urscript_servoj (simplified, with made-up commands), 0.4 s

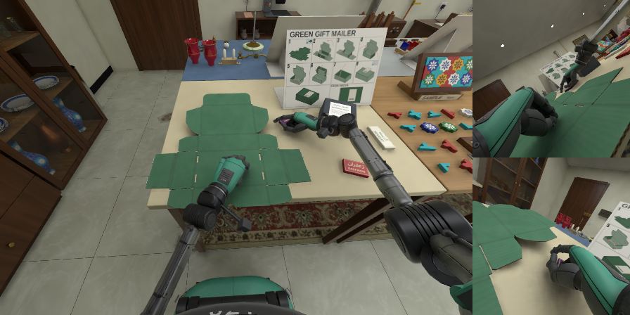R joints 42 29 -18 58 88 -51 -52, 659 -237 792, 20 43 -88, 79 46 40, 0, tips 33 78 94, 29 110 121, 6 40 64, -9 37 59, -22 38 54. L joints -8 0 -26 111 15 -16 -22, 470 -51 815, 61 -36 -70, -61 36 -71, 0, tips 14 -46 123, 20 -53 125, 4 -50 125, -12 -51 122, -27 -53 109. Torso joints 235. Base. Head -3 43. Camera 140 -4 1281, 63 -4 -78, -5 -100 1
right: servoj([0.7368, 0.4981, -0.3076, 1.0062, 1.5401, -0.8877, -0.8997])
right: rq_move(255)
right: set_thumb([0.033, 0.078, 0.094])
right: set_index([0.029, 0.110, 0.121])
right: set_middle([0.006, 0.040, 0.064])
right: set_ring([-0.009, 0.037, 0.059])
right: set_little([-0.022, 0.038, 0.054])
left: servoj([-0.1337, -0.0008, -0.4544, 1.9452, 0.2656, -0.2871, -0.3858])
left: rq_move(255)
left: set_thumb([0.014, -0.046, 0.123])
left: set_index([0.020, -0.053, 0.125])
left: set_middle([0.004, -0.050, 0.125])
left: set_ring([-0.012, -0.051, 0.122])
left: set_little([-0.027, -0.053, 0.109])
set_torso([0.235])
set_base([0.000, 0.000, 0.0000])
set_head([-0.0515, 0.7518])

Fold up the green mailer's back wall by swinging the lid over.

right: servoj([0.7409, 0.4857, -0.3063, 0.9788, 1.5434, -0.8808, -0.9267])
right: set_thumb([0.033, 0.079, 0.094])
right: set_ring([-0.010, 0.037, 0.059])
left: servoj([-0.1309, 0.0034, -0.4561, 1.9325, 0.2611, -0.2763, -0.3763])
left: set_thumb([0.014, -0.044, 0.122])
left: set_index([0.022, -0.050, 0.125])
left: set_middle([0.004, -0.051, 0.126])
left: set_ring([-0.012, -0.050, 0.122])
set_base([0.000, 0.000, 0.0004])
set_head([-0.0494, 0.7527])
